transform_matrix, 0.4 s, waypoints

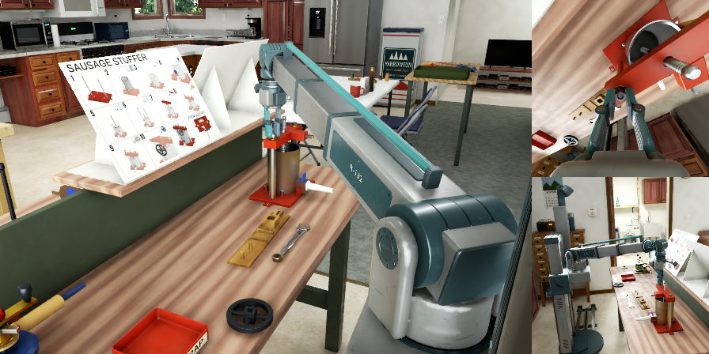R 591 -617 237, 0 0 -100, -57 -82 0, 16. Base. Camera 48 573 603, 40 -84 -37, -90 -43 0
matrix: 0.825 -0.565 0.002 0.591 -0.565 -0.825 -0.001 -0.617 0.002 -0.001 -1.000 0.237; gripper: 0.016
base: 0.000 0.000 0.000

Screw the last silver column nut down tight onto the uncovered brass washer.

matrix: 0.825 -0.565 0.002 0.591 -0.565 -0.825 0.000 -0.617 0.002 -0.001 -1.000 0.237; gripper: 0.031
